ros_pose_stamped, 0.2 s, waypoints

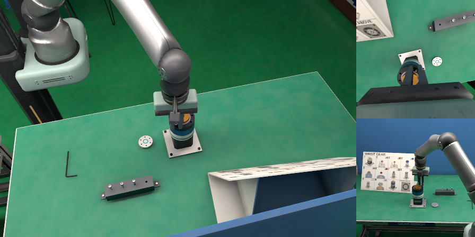R 391 -468 146, 0 0 -100, -99 14 0, 12. Camera 291 -962 827, 13 60 -79, 97 -23 -2
pose: {position: {x: 0.3906, y: -0.4681, z: 0.1458}, orientation: {x: -0.655, y: 0.756, z: 0.001, w: 0.000}}
gripper: {position: 0.0120}

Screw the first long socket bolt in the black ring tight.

pose: {position: {x: 0.3892, y: -0.4678, z: 0.1458}, orientation: {x: -0.576, y: 0.818, z: 0.001, w: 0.001}}
gripper: {position: 0.0000}
